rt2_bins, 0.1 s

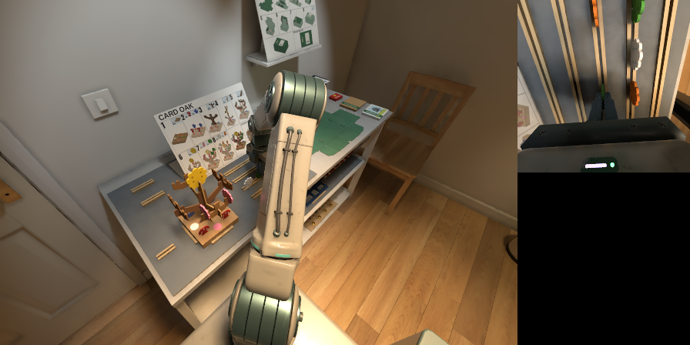R 448 -371 48, 0 0 -100, -100 -1 0, 3. Base. Camera -18 92 684, 51 -50 -70, -70 -72 0

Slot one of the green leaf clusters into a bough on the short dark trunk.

0 128 132 139 128 128 128 254 128 128 128
